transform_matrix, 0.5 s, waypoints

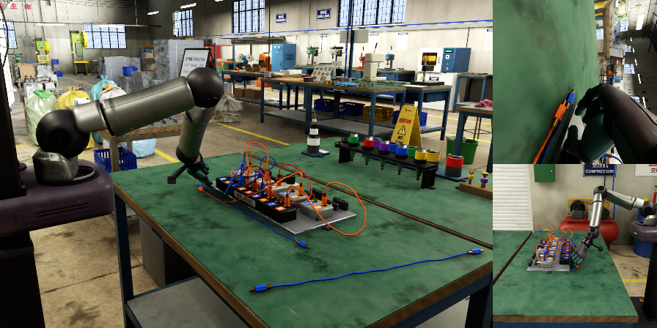R 577 268 25, 67 -1 -74, 1 100 -1, 9, tips 17 30 106, 18 64 107, 6 43 74, -10 40 66, -22 40 60. Base. Camera -91 -1014 510, 53 80 -27, 84 -55 0
matrix: -0.743 0.008 0.669 0.577 0.001 1.000 -0.012 0.268 -0.669 -0.008 -0.743 0.025; gripper: 0.009; thumb: 0.017 0.030 0.106; index: 0.018 0.064 0.107; middle: 0.006 0.043 0.074; ring: -0.010 0.040 0.066; little: -0.022 0.040 0.060
base: 0.000 0.000 0.000

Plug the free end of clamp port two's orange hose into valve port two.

matrix: -0.744 -0.001 0.669 0.560 -0.007 1.000 -0.006 0.267 -0.669 -0.009 -0.743 0.002; thumb: 0.017 0.029 0.106; index: 0.017 0.065 0.108; middle: 0.006 0.044 0.074
